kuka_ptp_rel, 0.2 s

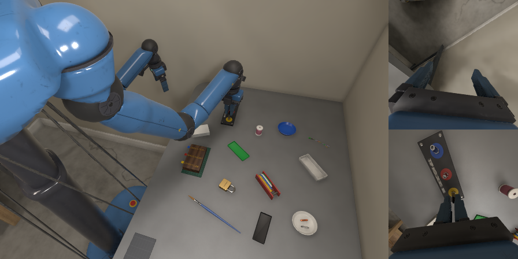R joints -7 30 74 0 -104 168, 609 -148 66, 0 0 -100, 33 -94 0, 13. L joints 5 12 100 0 -105 -19, 526 254 57, 12 1 -99, 24 97 4, 94. Torso joints 728. Base. Camera -10 -620 834, 42 50 -76, 72 -69 -5

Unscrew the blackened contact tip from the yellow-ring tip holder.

R: PTP_REL {A1 0.00, A2 0.07, A3 -0.02, A4 0.04, A5 -0.10, A6 0.19}
R: GRIP(0.0)
